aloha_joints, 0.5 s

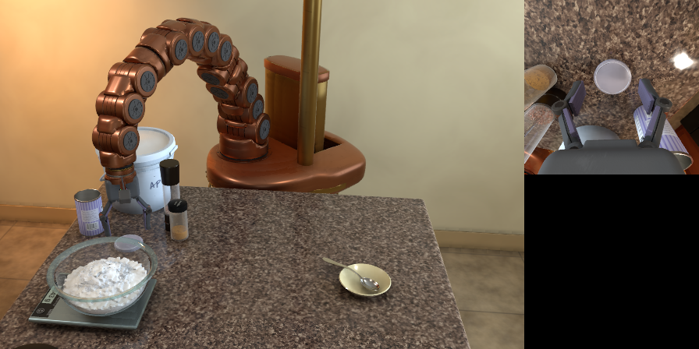R joints -22 14 -1 18 7 22 130, 595 257 45, 3 10 -99, 94 -34 0, 79. Torso joints 583. Camera 1073 1328 770, -57 -69 -46, -77 63 1
[-0.377, 0.238, -0.020, 0.308, 0.123, 0.376, 2.269, 0.82, 0.583]

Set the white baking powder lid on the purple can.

[-0.417, 0.248, 0.016, 0.322, 0.068, 0.346, 2.277, 0.82, 0.582]
